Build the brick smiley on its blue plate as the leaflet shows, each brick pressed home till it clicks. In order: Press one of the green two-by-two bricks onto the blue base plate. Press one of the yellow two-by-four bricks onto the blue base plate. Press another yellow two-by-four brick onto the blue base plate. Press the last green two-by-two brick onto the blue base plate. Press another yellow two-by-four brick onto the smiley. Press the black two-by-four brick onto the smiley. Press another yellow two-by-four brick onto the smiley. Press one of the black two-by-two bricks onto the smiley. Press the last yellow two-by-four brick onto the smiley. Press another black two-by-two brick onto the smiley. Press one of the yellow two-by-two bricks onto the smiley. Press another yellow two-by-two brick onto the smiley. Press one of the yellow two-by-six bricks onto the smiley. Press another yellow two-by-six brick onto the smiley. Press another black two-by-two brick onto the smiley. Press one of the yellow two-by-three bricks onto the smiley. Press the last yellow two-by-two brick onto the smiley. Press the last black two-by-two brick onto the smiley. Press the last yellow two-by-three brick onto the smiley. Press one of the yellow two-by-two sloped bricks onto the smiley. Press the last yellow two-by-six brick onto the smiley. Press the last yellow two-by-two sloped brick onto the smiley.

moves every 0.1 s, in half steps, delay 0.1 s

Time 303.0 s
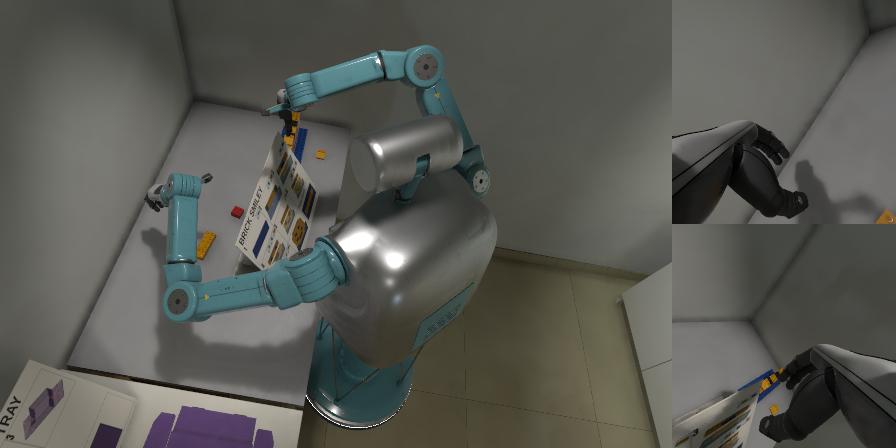C556 R487714473500600500479500598053t515513625i521580625m504580625e563654464 L406768430500600500590500456052t515487624i521420625m504420625e441740350

R499496470500530500500e471518486
R498498481500522500500e478516491
R500498491500514500500e487510496
hold
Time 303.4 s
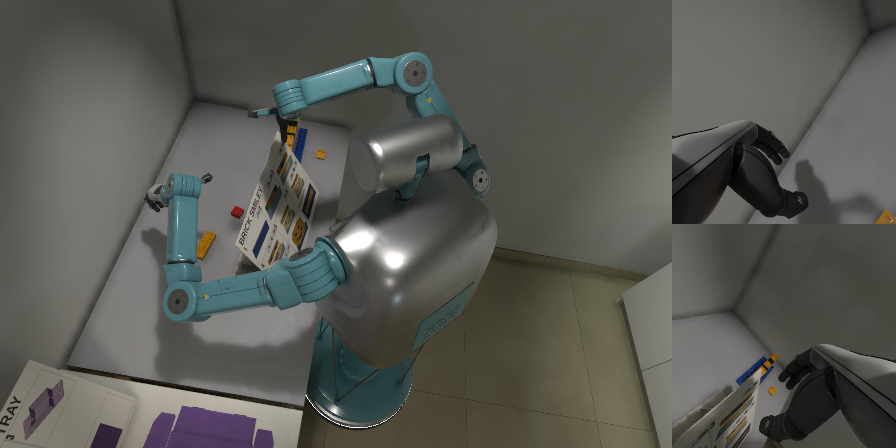C556 R487713466500600500501500600053t515513625i521580625m504580625e557657461 L406768430500600500590500456052t515487624i521420625m504420625e441741350

hold
hold
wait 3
L501500498
hold
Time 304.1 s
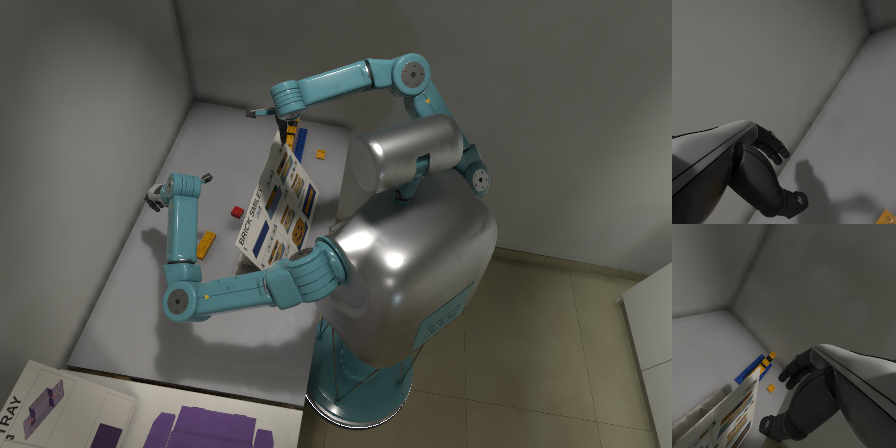C556 R487713466500600500503500600053t515513625i521580625m504580625e556657461 L407768430500600500590500456052t515487624i521420625m504420625e441740350

hold
hold
B503497500
B511489501
R501502503 B520480502
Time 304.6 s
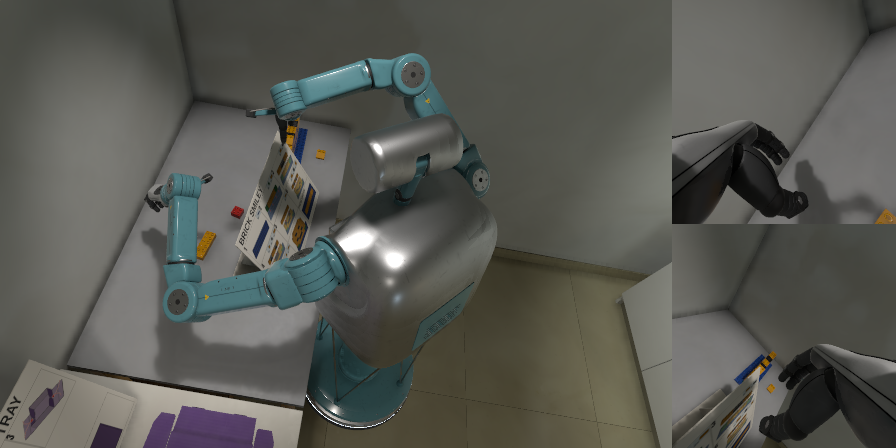C556 R487713466500600500503500600053t515513625i521580625m504580625e556657461 L407768431500600500590500456052t515487624i521420625m504420625e441740350

B523478502
B518484501
hold
hold
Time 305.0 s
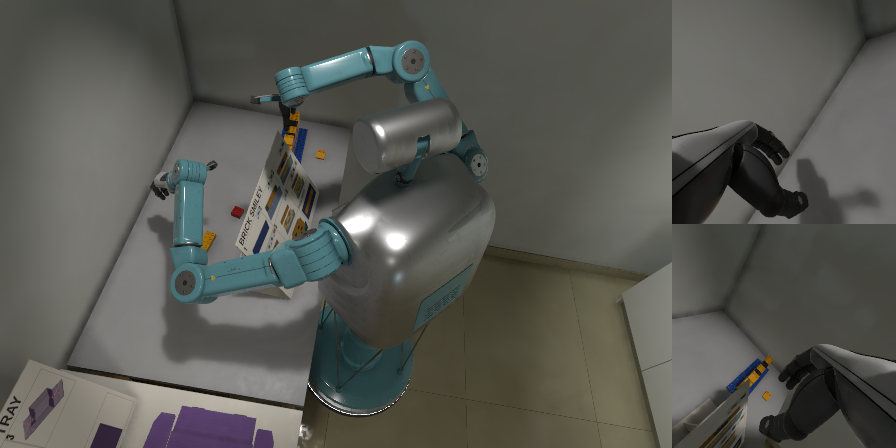C556 R488713479500600500503500600053t515513625i521580625m504580625e557657473 L408768443500600500590500456052t515487624i521420625m504420625e442740362

hold
hold
hold
hold
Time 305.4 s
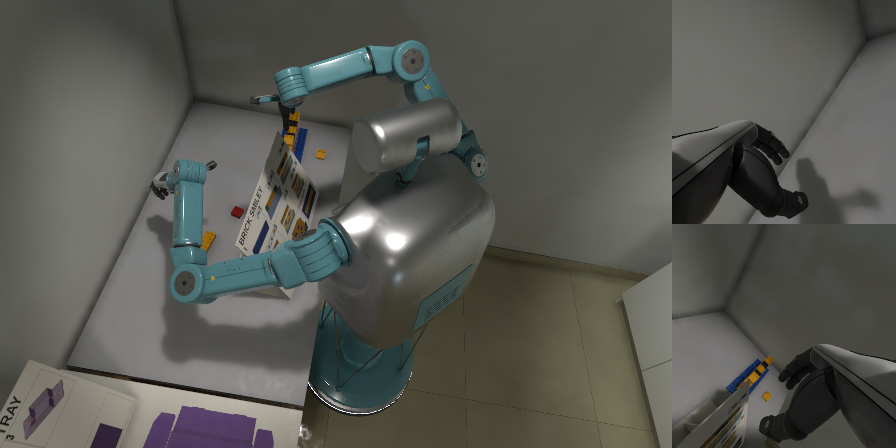C556 R488713478500600500503500600053t515513625i521580625m504580625e557657473 L408768442500600500590500456052t515487624i521420625m504420625e442740361

hold
hold
hold
L503502499500510500500
